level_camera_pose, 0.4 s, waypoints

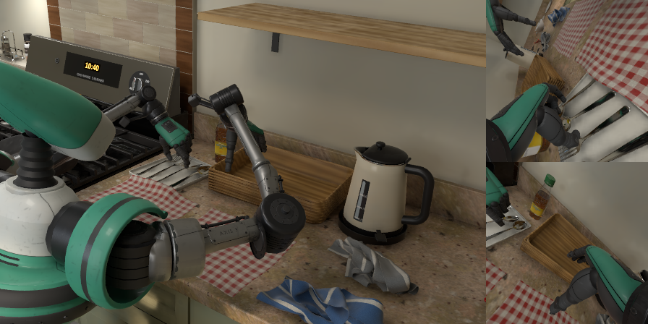R 15 562 1235, 0 100 0, 48 0 88, 96, tips 15 -12 123, 21 106 124, 4 106 125, -13 107 122, -28 104 102. L -170 674 1445, 20 96 20, -72 0 70, 43, tips 15 -6 122, 15 -85 120, 6 -43 74, -10 -40 66, -21 -39 60. Base. Camera 1638, 2 42 91, 100 -4 0
R504640559500600500548500588096t500500500i500500500m500500500r500500500l500500500 L458668611520596520428500570043t500500500i500500500m500500500r500500500l500500500 B500500500

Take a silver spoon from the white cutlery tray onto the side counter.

L458669612522595521430501572032t500491487i500507489
